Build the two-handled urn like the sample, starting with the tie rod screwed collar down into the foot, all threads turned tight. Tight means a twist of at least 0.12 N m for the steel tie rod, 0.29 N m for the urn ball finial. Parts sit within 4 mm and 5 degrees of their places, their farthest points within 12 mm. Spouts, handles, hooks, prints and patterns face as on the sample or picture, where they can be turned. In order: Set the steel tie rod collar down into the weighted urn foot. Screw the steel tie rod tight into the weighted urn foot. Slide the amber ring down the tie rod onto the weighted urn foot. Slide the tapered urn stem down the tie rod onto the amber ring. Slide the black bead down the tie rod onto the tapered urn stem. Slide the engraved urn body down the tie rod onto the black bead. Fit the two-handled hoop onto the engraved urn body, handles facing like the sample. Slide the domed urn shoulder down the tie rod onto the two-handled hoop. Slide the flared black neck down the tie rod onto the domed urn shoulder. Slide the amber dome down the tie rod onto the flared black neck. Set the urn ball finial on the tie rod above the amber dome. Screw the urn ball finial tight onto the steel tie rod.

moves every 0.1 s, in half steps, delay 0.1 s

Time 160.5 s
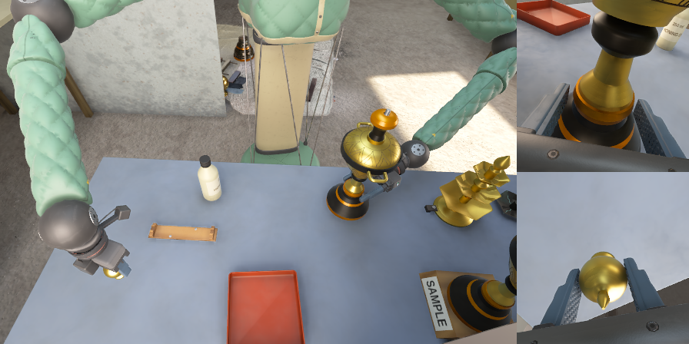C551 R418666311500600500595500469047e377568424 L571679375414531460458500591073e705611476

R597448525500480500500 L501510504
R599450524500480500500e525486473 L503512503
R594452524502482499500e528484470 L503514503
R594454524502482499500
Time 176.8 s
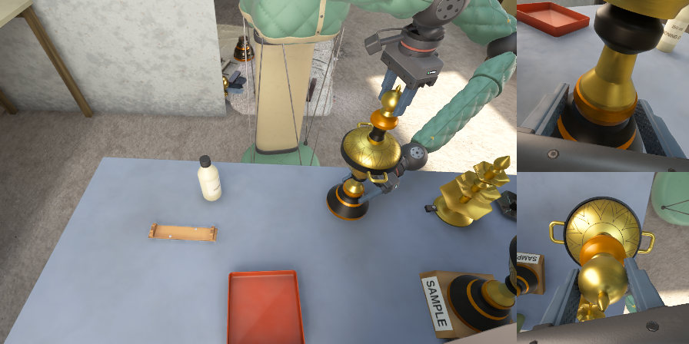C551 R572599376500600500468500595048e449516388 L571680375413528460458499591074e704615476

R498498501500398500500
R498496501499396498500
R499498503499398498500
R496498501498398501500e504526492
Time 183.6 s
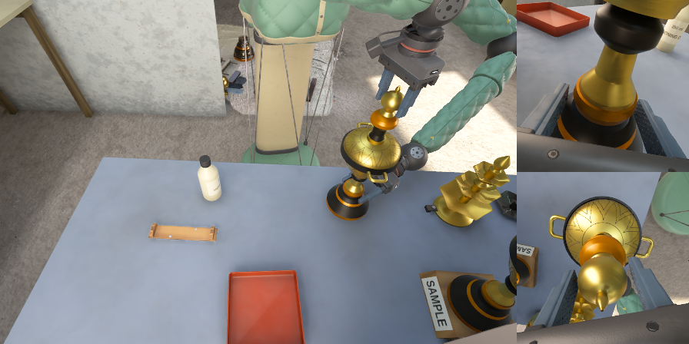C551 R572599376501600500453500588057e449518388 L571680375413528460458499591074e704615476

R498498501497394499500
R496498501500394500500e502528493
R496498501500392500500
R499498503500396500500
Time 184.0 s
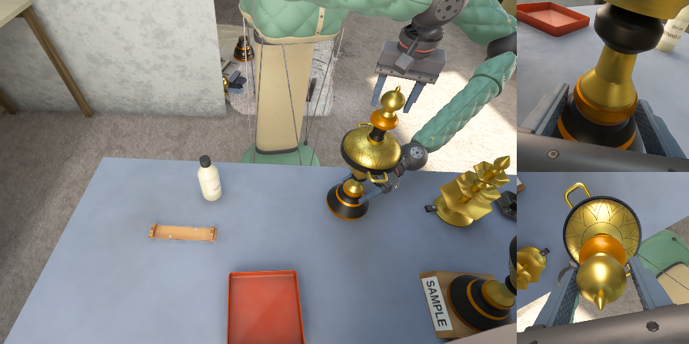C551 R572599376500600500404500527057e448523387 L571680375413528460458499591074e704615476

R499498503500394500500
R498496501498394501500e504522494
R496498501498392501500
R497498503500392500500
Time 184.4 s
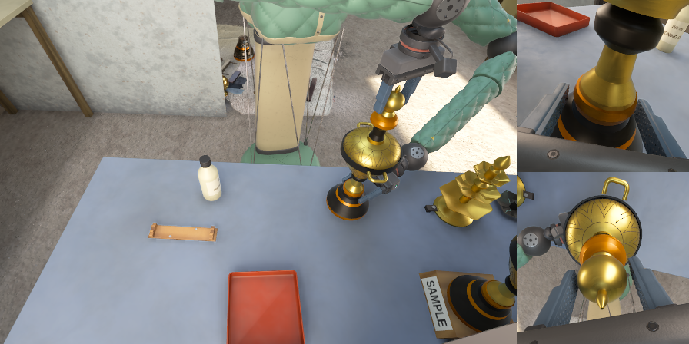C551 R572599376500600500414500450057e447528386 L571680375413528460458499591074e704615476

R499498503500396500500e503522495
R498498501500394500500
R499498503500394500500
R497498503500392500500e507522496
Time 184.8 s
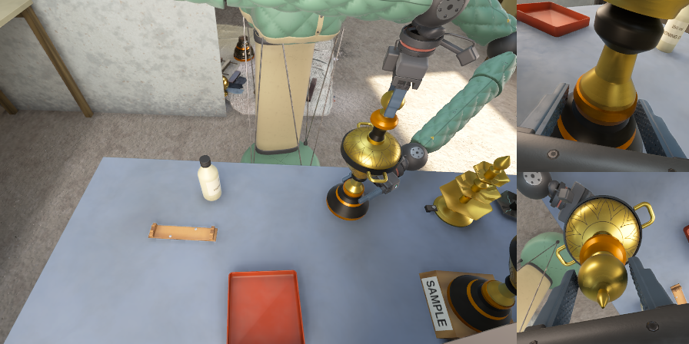C551 R572599376500600500477500403057e447531385 L571680375413528460458499591074e704615476

R496498501500392500500
R498498501500394500500
R499498503500392500500e505518496
R499498503500394500500
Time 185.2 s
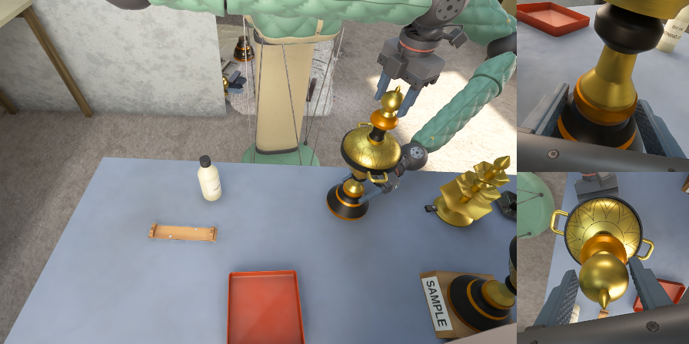C551 R572599376500600500555500417057e446535385 L571680375413528460458499591074e704615476

R498498501500396500500
R496498501500410500500
R496498501500432500460e506506498
R499498503500478500460
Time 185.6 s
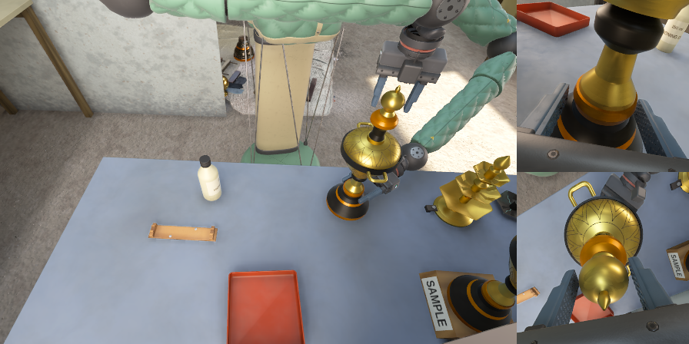C551 R572599376500600500595500470057e446538384 L571680375413528460458499591074e704615476

R499496503499522498460
R499498503499564498460
R496498501499594498490
R496498501499606498490
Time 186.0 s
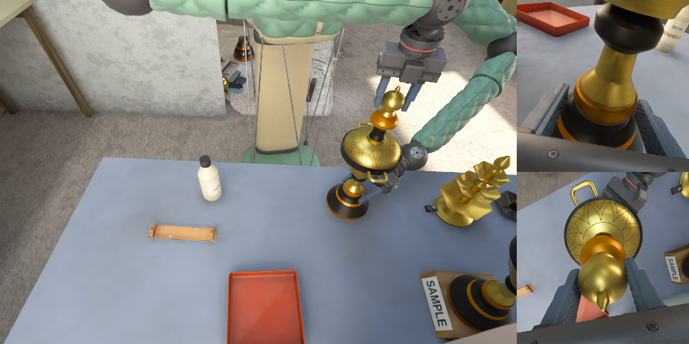C551 R572599376500600500594500467047e446536384 L571680375413528460458499591074e704615476

R496498501500606500490e508492499
R496498501500606500500
R497498503500608500500
R495498504500608500500
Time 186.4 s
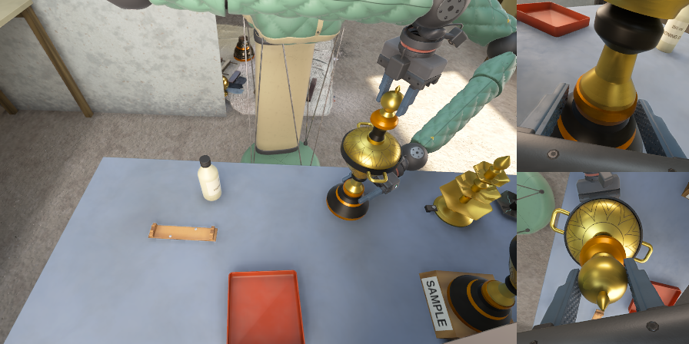C551 R572599376500600500542500409047e447534385 L571680375413528460458499591074e704615476

R494498502500608500500e506490500
R495498504500608500500
R495498504500608500500
R495498504500606500500e511486501
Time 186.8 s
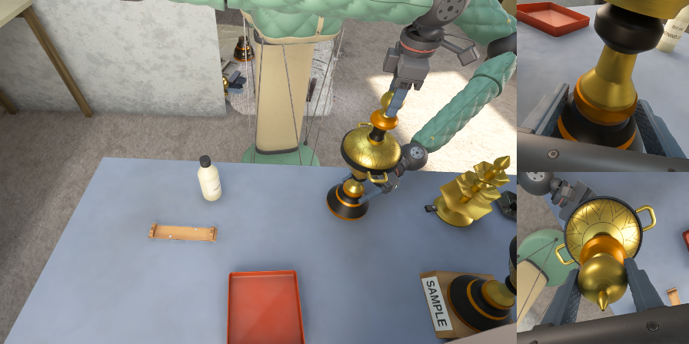C551 R572599376500600500462500407047e447531385 L571680375413528460458499591074e704615476

R495498504500608500500
R495498504500608500500
R495498504500608500500
R497498503500606500500e509484501
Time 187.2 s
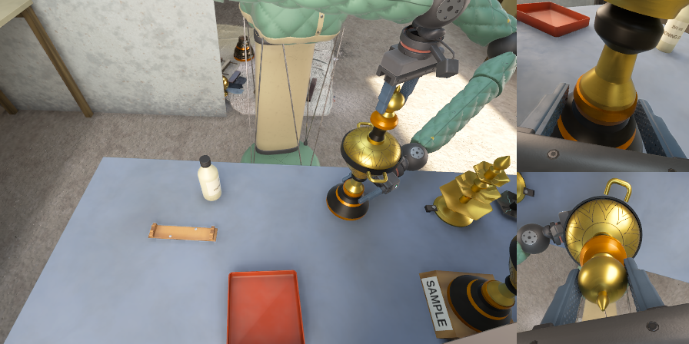C551 R572599376500600500407500464047e447527386 L571680375413528460458499591074e704615476

R497498503500606500500
R497498503499608498500
R497498503499608498500e507484502
R497498503499606498500
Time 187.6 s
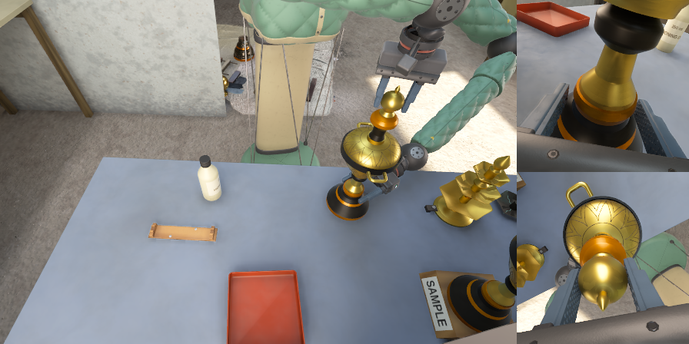C551 R572599376500600500410500543047e448523387 L571680375413528460458499591074e704615476

R497498503499602498500
R497498503499588498500
R497498503499568498500
R497498503499538498500e506496500
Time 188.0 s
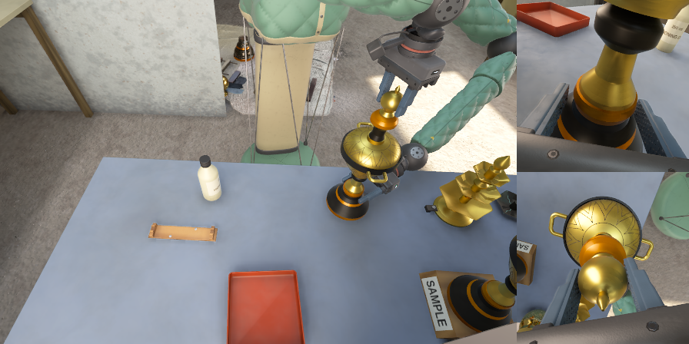C551 R572599376500600500463500593047e449518388 L571680375413528460458499591074e704615476

R497498503500514500500
hold
hold
R497498503500484500510
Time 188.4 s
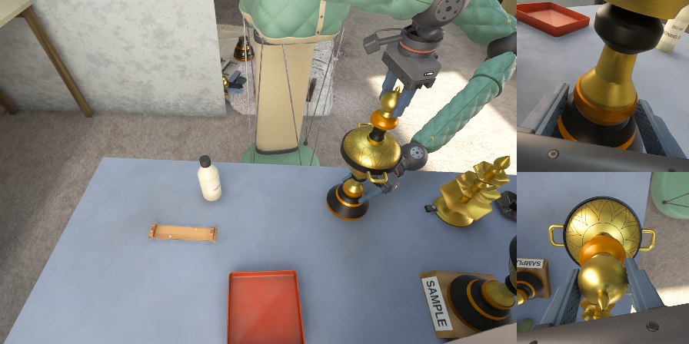C551 R572599376500600500480500598047e449516388 L571680375413528460458499591074e704615476

R497498503500464500500
R497498503500436500500
R497498503500414500500
R498498501500404500500e504526492
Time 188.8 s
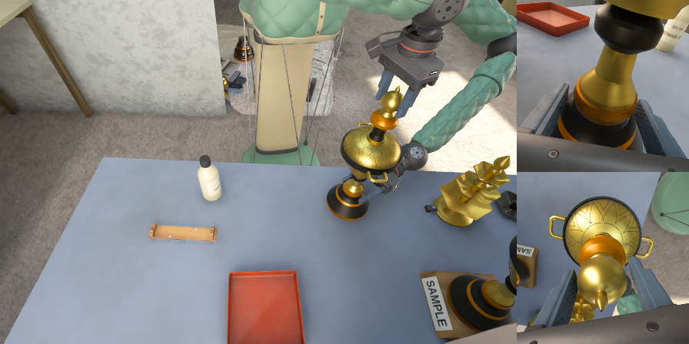C551 R572599376500600500454500589057e448519388 L571680375413528460458499591074e704615476

R498498501500402500500
R498498501498402501500
R496498501497400499500
R497498503499402498500e504524494
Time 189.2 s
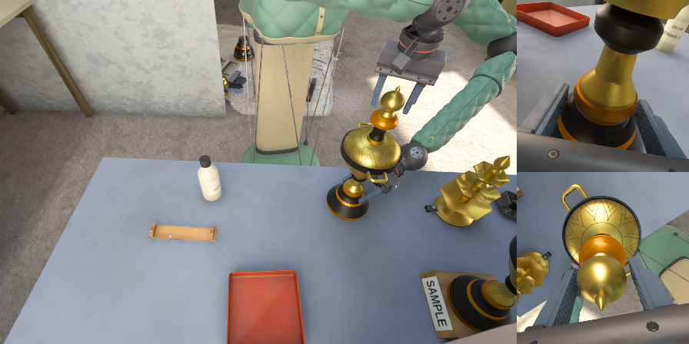C551 R572599376500600500410500543057e448523387 L571680375413528460458499591074e704615476

R496498501500402500500
R498496501500400500500
R499498503500402500500
R499500503498400501500e504522494
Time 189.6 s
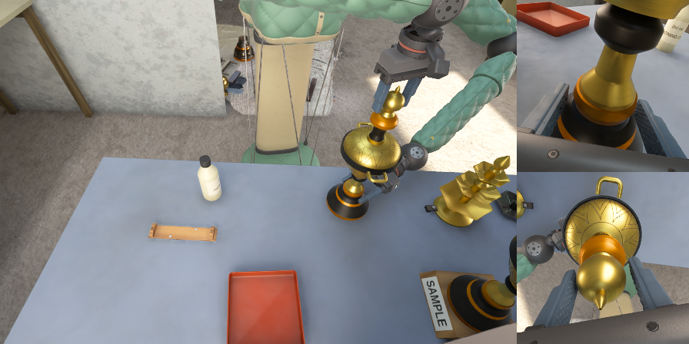C551 R572599376500600500408500461057e447527386 L571680375413528460458499591074e704615476

R499498503498402501500
R499496503500402500500
R496498501500404500500
R496498501500416500500e505516496
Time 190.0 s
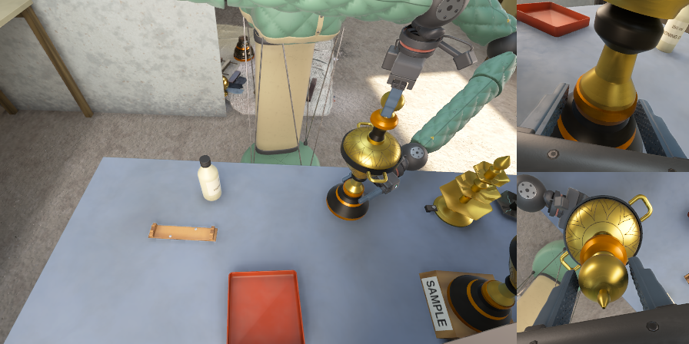C551 R572599376500600500459500409057e447531385 L571680375413528460458499591074e704615476

R499498503500440500460
R499498503500480500460
R496498501500522500460
R496496501500560500460
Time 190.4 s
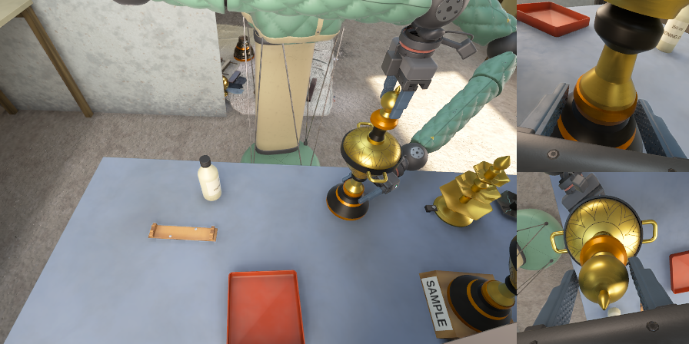C551 R572599376500600500502500400049e447533385 L571680375413528460458499591074e704615476

R497496503500588500490e506492500
R497496503500598500490
R497496503500598500490
R497496503500598500500e511486501
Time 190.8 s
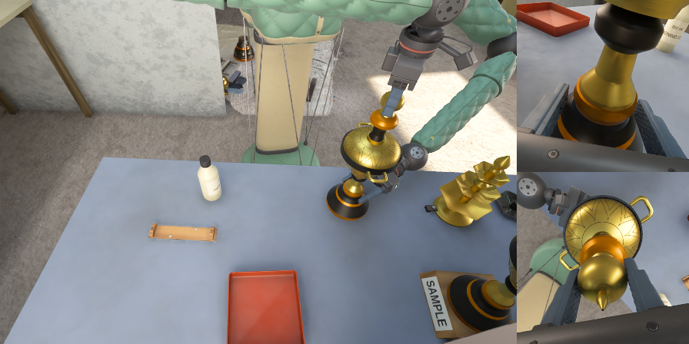C551 R572599376500600500446500416047e447530385 L571680375413528460458499591074e704615476

R497496503500594500500
R496496501500572500500
R496498501500478500500 L498498501500500500500
hold
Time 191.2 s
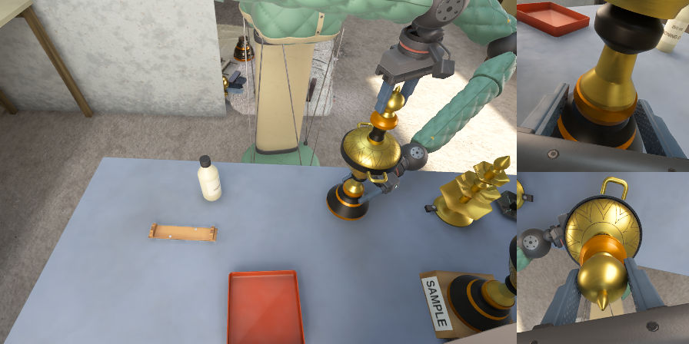C551 R572599376500600500406500465047e447527386 L571680375413528460458499591074e704615476

hold
R497498503
hold
R497498503500500500500 L499500503
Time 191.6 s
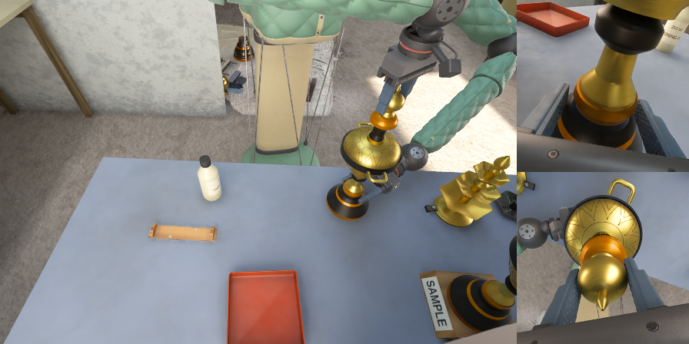C551 R572599376500600500415500448047e447528386 L571680375413528460459499591073e704615476

R499498503499508498500 L499508503
R499498503499522498500 L499512503
R499498503499542498500e508496499 L499514503
R499498503499554498500
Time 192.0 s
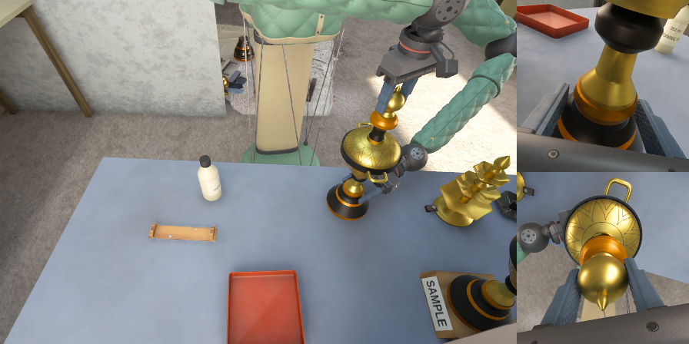C551 R572599376500600500410500457047e447528386 L571680375412526460459499591073e704616478

R499498503499550498500
R499498503499538498500
R497498503499524498500
hold
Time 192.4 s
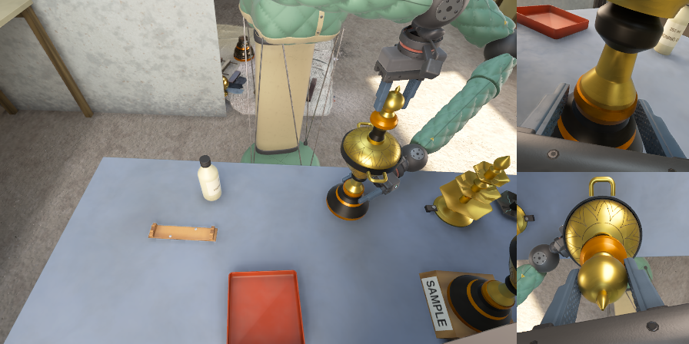C551 R572599376500600499401500487047e448526386 L571680375412526460459499591073e704617478

hold
R496498501500500500500
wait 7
R499496503500502500516 L499502503501500496510
R499496503500502500520 L499490503501500496505
L499488503
